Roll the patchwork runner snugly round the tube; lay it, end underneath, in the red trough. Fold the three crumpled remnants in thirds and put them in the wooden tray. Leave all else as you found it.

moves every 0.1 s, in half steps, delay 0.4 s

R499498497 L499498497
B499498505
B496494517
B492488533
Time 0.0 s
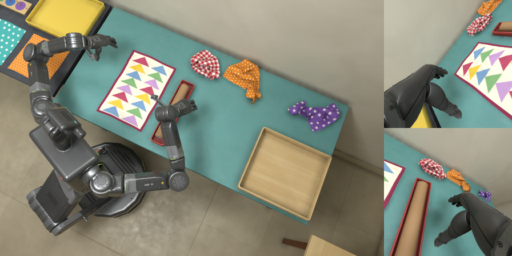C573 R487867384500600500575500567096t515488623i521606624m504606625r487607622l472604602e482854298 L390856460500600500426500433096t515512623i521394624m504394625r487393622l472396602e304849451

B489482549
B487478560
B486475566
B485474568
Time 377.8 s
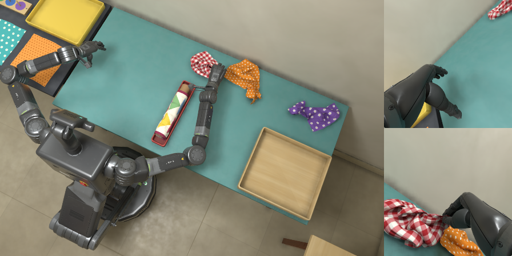C573 R533880450523574563525433570000t515539626i521551626m504548626r487547622l472549610e501864326 L373872462504600508443509418096t515512623i521394624m504393625r487393622l472396602e282848420

R477446513
R477448513497498501500
R479448514497498501500
R476446515497498501500
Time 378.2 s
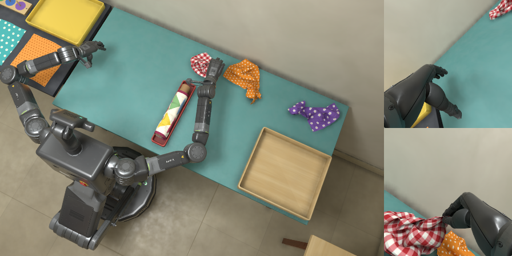C573 R530871453522576561524435572000t515539626i521551626m504548626r487547622l472549610e502858329 L373872462504600508443509418096t515512623i521394624m504393625r487393622l472396602e282848420

R476448515497498501500
R477448513497498501500
R479448514496498500500e493466526
R477446513e493464526
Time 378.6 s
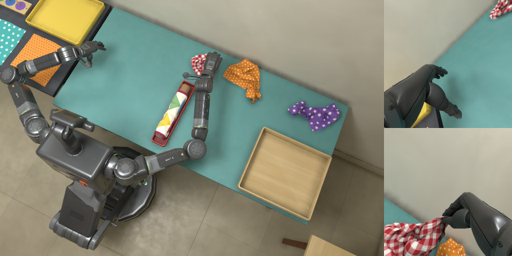C573 R525861456520578560524437574000t515539626i521551626m504548626r487547622l472549610e502853332 L373872462504600508443509418096t515512623i521394624m504393625r487393622l472396602e282848420

R477448513497500501500
R478452511497500501500
R483458511497498501500
R487466507
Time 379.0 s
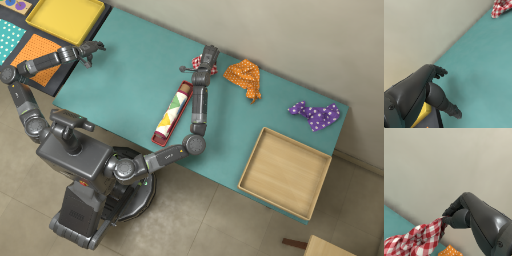C573 R521851459519579558524439576000t515539626i521551626m504549626r487547622l472549610e501848337 L373872462504600508443509418096t515512623i521394624m504393625r487393622l472396602e282848420

R491476504
R495486502499500502500
hold
hold
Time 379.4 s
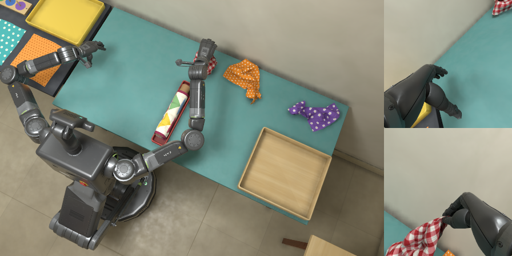C573 R517842462518580556523441577000t515539626i521551626m504549626r487547622l472549610e499843341 L373872462504600508443509418096t515512623i521394624m504393625r487393622l472396602e282848420

hold
hold
hold
hold
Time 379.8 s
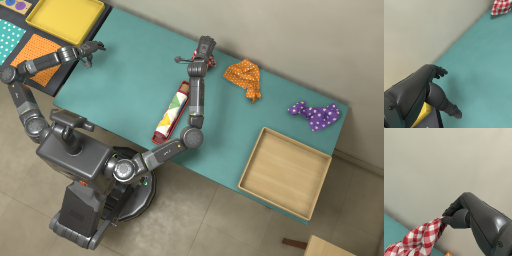C573 R516839463517581556524441578000t515539626i521551626m504549626r487547622l472549610e498841343 L373872462504600508443509418096t515512623i521394624m504393625r487393622l472396602e282848420

hold
hold
hold
hold
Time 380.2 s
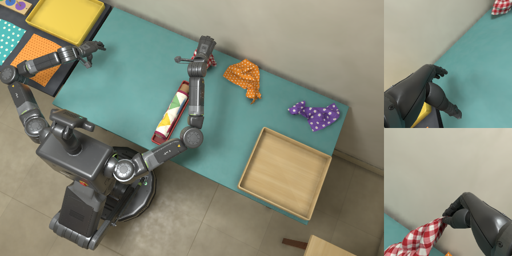C573 R516839463517581556524441578000t515539626i521551626m504549626r487547622l472549610e498841343 L373872462504600508443509418096t515512623i521394624m504393625r487393622l472396602e282848420

hold
R495484497
R489470499
R482448499503498499500
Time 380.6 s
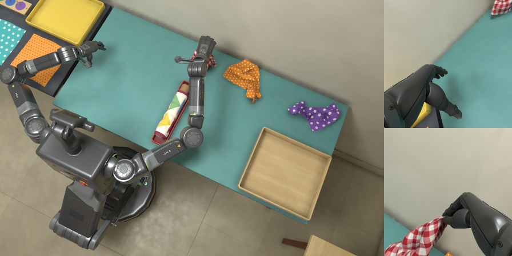C573 R516839463517581556524441578000t515539626i521551626m504549626r487547622l472549610e498841343 L373872462504600508443509418096t515512623i521394624m504393625r487393622l472396602e282848420

R479438500
R479430500
R477430501
R477430501503498499500
R477428501e484460517
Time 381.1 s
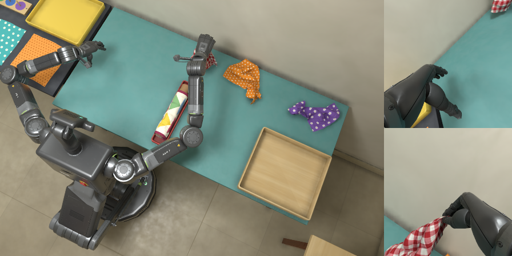C573 R514835463517581556523441577000t515539626i521551626m504549626r487547622l472549610e497839344 L373872462504600508443509418096t515512623i521394624m504393625r487393622l472396602e282848420

R477430501e483458516
R477430501501498498500
R477434501
R475432500503498499500
